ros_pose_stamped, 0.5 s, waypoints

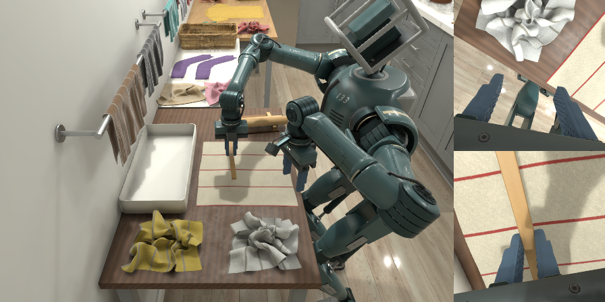R 457 2 76, 0 0 -100, -100 -7 0, 15. L 291 286 202, 0 0 -100, 34 -94 0, 63. Base. Camera 457 972 819, 1 -80 -61, -100 0 -2
right_pose: {position: {x: 0.4572, y: 0.0016, z: 0.0758}, orientation: {x: -0.730, y: 0.683, z: 0.000, w: 0.000}}
right_gripper: {position: 0.0150}
left_pose: {position: {x: 0.2909, y: 0.2865, z: 0.2019}, orientation: {x: -0.985, y: -0.172, z: 0.000, w: 0.003}}
left_gripper: {position: 0.0627}
base: {forward: 0.0000, left: 0.0000, turn_left: 0.000}

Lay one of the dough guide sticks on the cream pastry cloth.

right_pose: {position: {x: 0.4584, y: 0.0118, z: 0.0146}, orientation: {x: -0.706, y: 0.708, z: 0.000, w: 0.002}}
right_gripper: {position: 0.0095}
left_pose: {position: {x: 0.2909, y: 0.2863, z: 0.2019}, orientation: {x: -0.985, y: -0.172, z: 0.000, w: 0.002}}
base: {forward: -0.0002, left: -0.0002, turn_left: 0.000}
